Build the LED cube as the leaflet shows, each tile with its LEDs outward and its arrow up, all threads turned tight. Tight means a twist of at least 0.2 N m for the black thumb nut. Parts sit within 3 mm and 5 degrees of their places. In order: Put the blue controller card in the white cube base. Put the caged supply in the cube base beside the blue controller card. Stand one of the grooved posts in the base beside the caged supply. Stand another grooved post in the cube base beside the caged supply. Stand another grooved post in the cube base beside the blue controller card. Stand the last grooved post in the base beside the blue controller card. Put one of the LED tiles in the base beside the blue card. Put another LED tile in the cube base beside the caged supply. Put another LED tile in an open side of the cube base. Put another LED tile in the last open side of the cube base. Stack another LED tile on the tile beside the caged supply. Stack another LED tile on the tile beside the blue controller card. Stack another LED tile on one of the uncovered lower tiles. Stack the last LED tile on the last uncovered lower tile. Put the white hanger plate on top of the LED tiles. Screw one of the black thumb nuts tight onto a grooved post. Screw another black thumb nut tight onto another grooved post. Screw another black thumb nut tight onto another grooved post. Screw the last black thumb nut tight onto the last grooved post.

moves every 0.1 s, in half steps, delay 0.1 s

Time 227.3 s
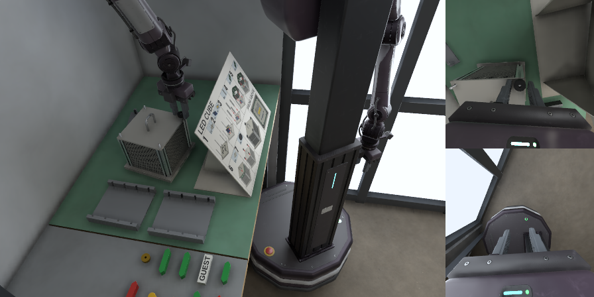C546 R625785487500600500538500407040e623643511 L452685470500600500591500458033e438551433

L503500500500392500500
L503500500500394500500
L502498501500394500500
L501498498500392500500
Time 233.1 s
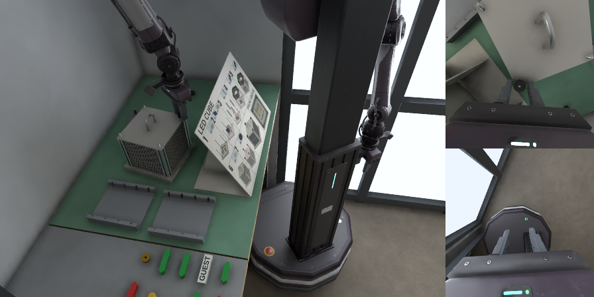C546 R625785487500600500538500407040e623643511 L451686471500600500431500572033e435548440

L503498500500392500500
L503498500500394500500e504506485
L503500500500394500500
L503500500500392500500
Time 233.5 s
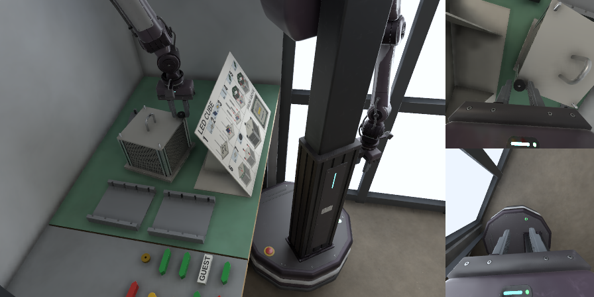C546 R625785487500600500538500407040e623643511 L451685471500600500400500498033e436549438

L504498498500392500500
L503498500500392500500
L503498500499394502500
L503498500499394502500
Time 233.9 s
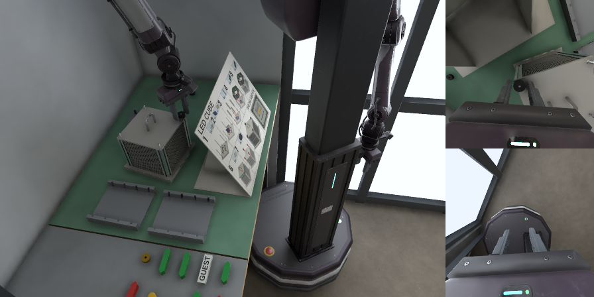C546 R625785487500600500538500407040e623643510 L452686471501600500434501425033e436550436

L503498500500392500500
L500498500500392500500
L501498498500394500500
L503500500500394500500
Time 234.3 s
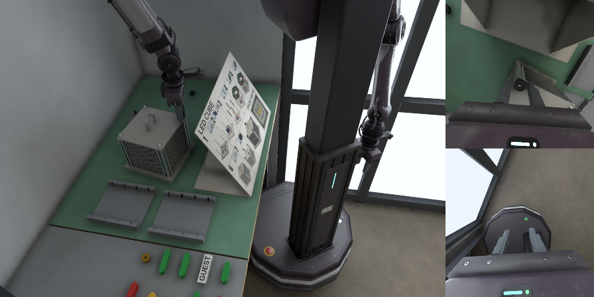C546 R625785487500600500538500407040e623643510 L451685471500600500510500401033e437550435

L503500500500392500500
L503498500500392500500e505506488
L503498500500392500500
L503498500500394500500
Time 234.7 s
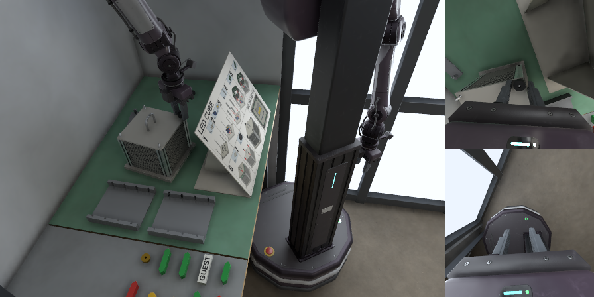C546 R625785487500600500538500407040e623643511 L451686471500600500580500440033e437551434

L503498500500394500500
L503498500500392500500
L503498500500392500500
L501500498500392500500
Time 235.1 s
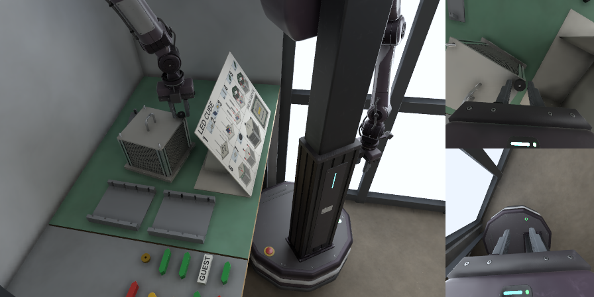C546 R625785487500600500538500407040e623643511 L452685471500600500598500518033e438552432

L501500498500394500500
L503498500500394500500
L503498500500392500500
L503498500500400500500
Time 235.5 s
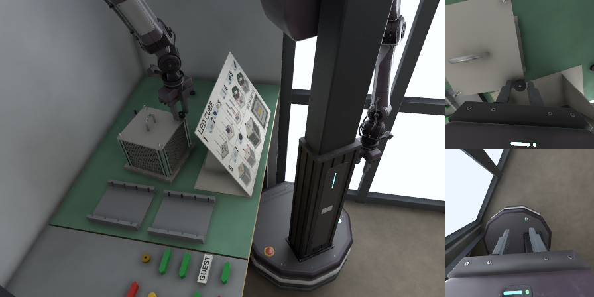C546 R625785487500600500538500407040e623643511 L452686470500600500554500584033e438553431

L503498500500438500500e504508493
hold
L501500498500498500500
L501500498
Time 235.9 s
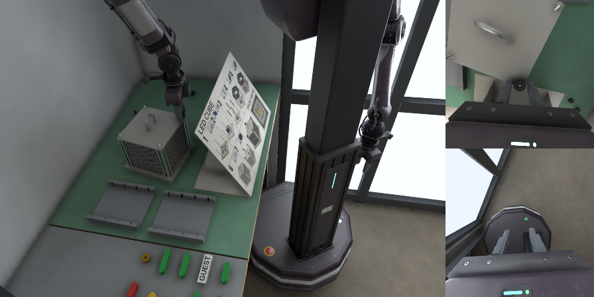C546 R625785487500600500538500407040e623643511 L452685471500600500508500600033e439553430

L503498500500500500467
hold
hold
hold
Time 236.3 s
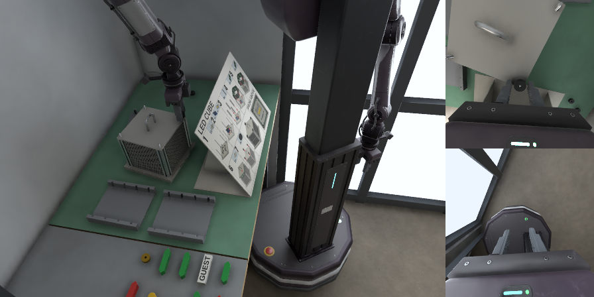C546 R625785487500600500538500407040e623643511 L452686471500600500508500600027e439553430

hold
hold
L501498498500508500500
L501498498500546500500
L501500498500586500500
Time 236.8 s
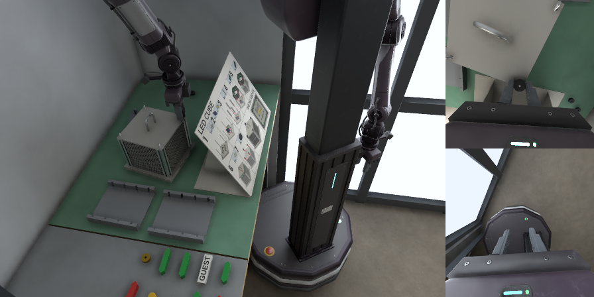C546 R625785487500600500538500407040e623643511 L452686471500600500510500599025e439553430

L501500498500604500500
L501498498500608500500
L501498498500608500500
L501500498500606500500
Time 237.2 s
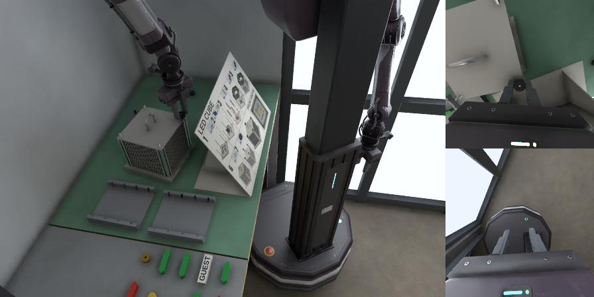C546 R625785487500600500538500407040e623643511 L452686471500600500574500567025e438552432

L501500498500606500500
L501500498500608500500
L501500498500608500500
L501498498500608500500e500498500
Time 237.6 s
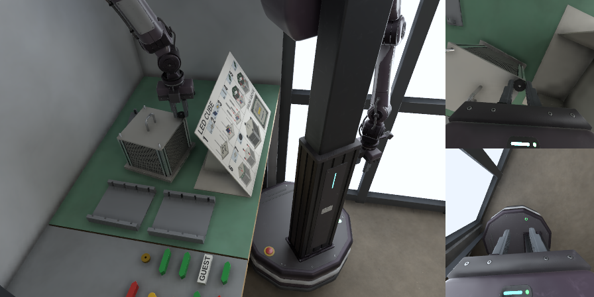C546 R625785487500600500538500407040e623643511 L452686471500600500600500491025e438552433

L501498498500608500500
L501500498500608500500
L501500498500608500500
L501500498500606500500
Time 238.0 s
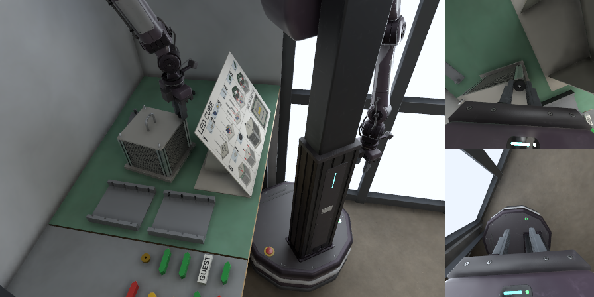C546 R625785487500600500538500407040e623643510 L452686471500600500560500420025e437551434

L501500498500606500500
L501498498500608500500
L501500498500608500500
L501500498500608500500
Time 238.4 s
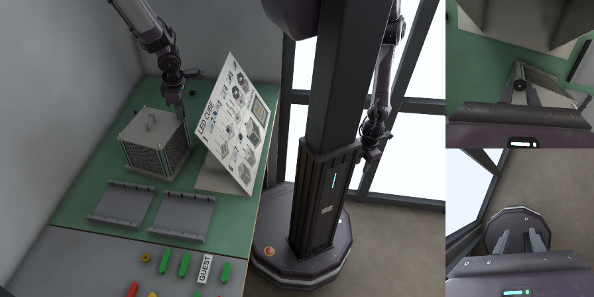C546 R625785487500600500538500407040e623643510 L452686471500600500483500402025e437551436

L501500498500608500500
L501500498500608500500e500498500
L501500498500608500500
L501498498500608500500
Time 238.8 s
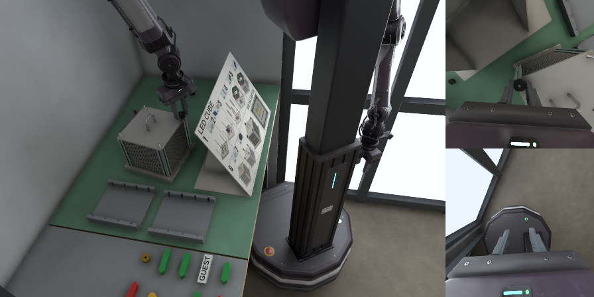C546 R625785487500600500538500407040e623643511 L452686471500600500416500446025e436550437

L501500498500606500500
L503500500500606500500
L503500500500608500500
L503500500500608500500
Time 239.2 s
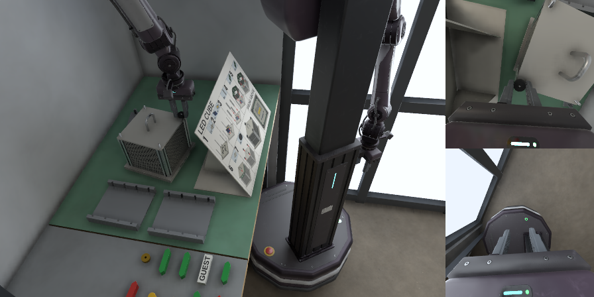C546 R625785487500600500538500407040e624643511 L452686471500600500401500515025e436549439

L503500500500608500500
L503498500500600500500
L503498500500562500500
hold
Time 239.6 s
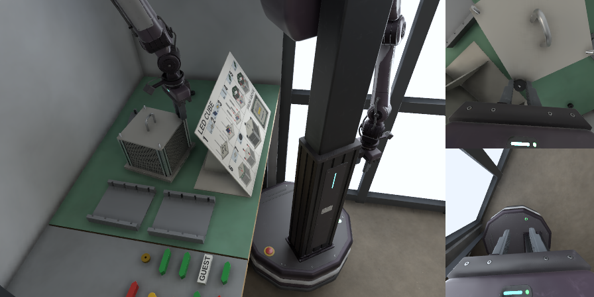C546 R625785487500600500538500407040e624643511 L452686471500600500451500587025e435548441

hold
L503498500500500500500
L503498500500500500510
L503498500500500500508
hold
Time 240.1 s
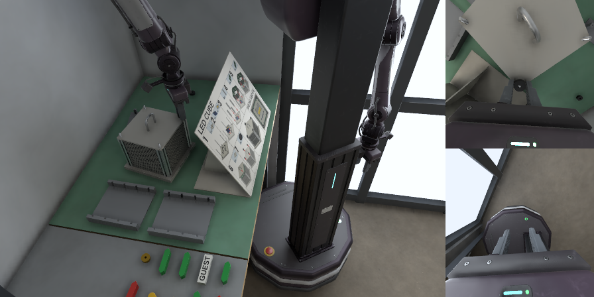C546 R625785487500600500538500407040e624643511 L452686471500600500459500591025e435548441

hold
L501500498500494500500
L501500498500454500500
L503498500500412500500
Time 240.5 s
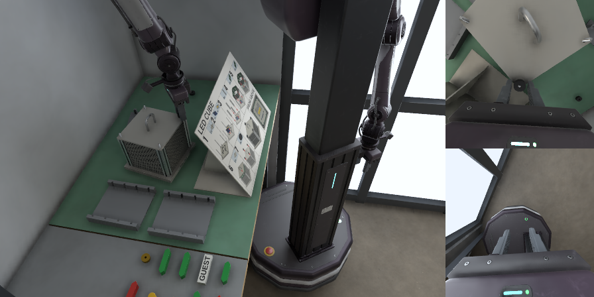C546 R625785487500600500538500407040e624643511 L451686471500600500453500588033e435548441

L503498500500396500500
L504498498500394500500e504506485
L503498500500394500500
L503500500500392500500
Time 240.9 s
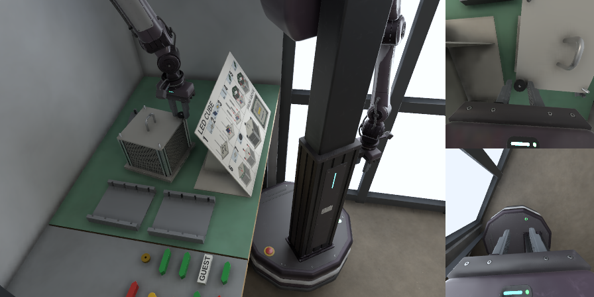C546 R625785487500600500538500407040e623643511 L452686471500600500404500529033e436549439

L503500497500392500500
L503498500500394500500
L502498501500394500500
L503498500500392500500
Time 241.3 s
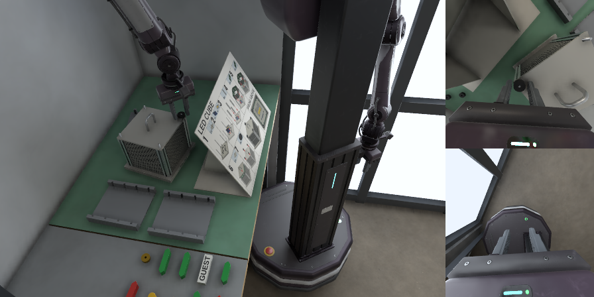C546 R625785487500600500538500407040e623643511 L452686471501600500414501450033e436550437

L503498500499392502500
L503498500499392502500
L503500500500394500500
L503500500500394500500
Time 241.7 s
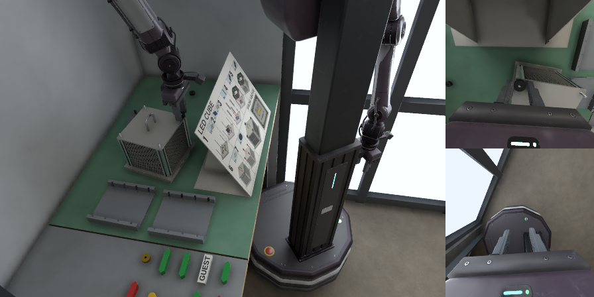C546 R625785487500600500538500407040e623643511 L452686471500600500479500402033e437550436

L503498500500392500500
L501498498500392500500
L501498498500394500500e505504488
L503498500500394500500
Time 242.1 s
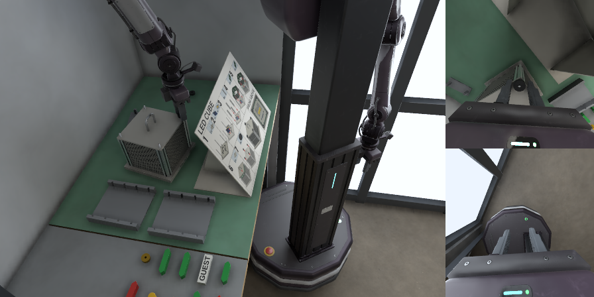C546 R625785487500600500538500407040e623643511 L451686471500600500557500418033e437551435

L503498500500392500500
L503498500500392500500
L502498501500394500500
L503500500500394500500
